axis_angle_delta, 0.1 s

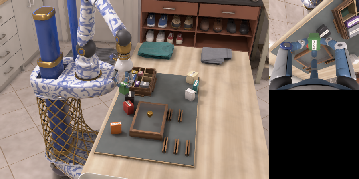R 329 -228 154, 0 1 -100, 90 43 0, 35, tips 0 -27 146, 24 13 146, -20 12 146. Base. Camera 641 -1584 1038, -16 82 -55, 98 19 0

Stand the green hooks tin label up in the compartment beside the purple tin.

position: 0.1 4.4 0.0; rotation: 0.06 0.01 -1.00 16.5; gripper: 2.1; thumb: 0.0 1.0 -0.4; index: -1.2 -1.1 -0.5; middle: 0.7 -0.5 -0.3
base: 0.0 0.0 0.0
